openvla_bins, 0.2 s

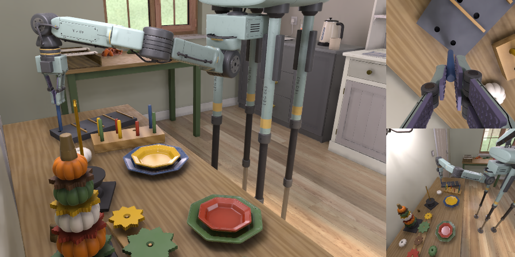R -468 -102 1119, -2 93 37, 100 4 -6, 10. Base. Camera 499, 0 -92 -38

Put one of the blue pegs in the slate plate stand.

125 126 133 128 128 128 1 128 128 128
